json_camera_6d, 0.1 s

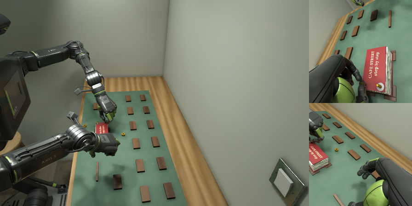R -203 187 875, -26 63 73, 80 -28 53, 60, tips 15 9 124, 24 84 125, 6 85 125, -10 40 66, -21 39 59. L -245 95 1132, -6 84 53, -72 -41 56, 2, tips 18 -34 107, 18 -59 109, 7 -44 67, -10 -41 60, -21 -40 54. Base. Camera 1587, 6 -84 -53
{"right": {"position": [-0.203, 0.187, 0.875], "rotation": [-0.538, -0.722, 0.435, 0.803, -0.282, 0.526], "gripper": 0.060, "thumb": [0.015, 0.009, 0.124], "index": [0.024, 0.084, 0.125], "middle": [0.006, 0.085, 0.125], "ring": [-0.010, 0.040, 0.066], "little": [-0.021, 0.039, 0.059]}, "left": {"position": [-0.245, 0.095, 1.132], "rotation": [-0.694, 0.351, -0.628, -0.718, -0.408, 0.565], "gripper": 0.002, "thumb": [0.018, -0.034, 0.107], "index": [0.018, -0.059, 0.109], "middle": [0.007, -0.044, 0.067], "ring": [-0.010, -0.041, 0.060], "little": [-0.021, -0.040, 0.054]}, "base": [0.000, 0.000, 0.000]}

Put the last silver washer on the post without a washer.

{"right": {"position": [-0.203, 0.187, 0.875], "rotation": [-0.539, -0.721, 0.436, 0.803, -0.281, 0.526], "gripper": 0.060, "thumb": [0.015, 0.010, 0.124], "index": [0.024, 0.083, 0.125], "middle": [0.006, 0.084, 0.125], "ring": [-0.010, 0.041, 0.065], "little": [-0.021, 0.039, 0.059]}, "left": {"position": [-0.245, 0.089, 1.128], "rotation": [-0.694, 0.352, -0.628, -0.718, -0.407, 0.565], "gripper": 0.000, "thumb": [0.018, -0.037, 0.106], "index": [0.019, -0.056, 0.107], "middle": [0.006, -0.044, 0.068], "ring": [-0.010, -0.041, 0.060], "little": [-0.021, -0.040, 0.054]}, "base": [0.000, 0.000, 0.000]}
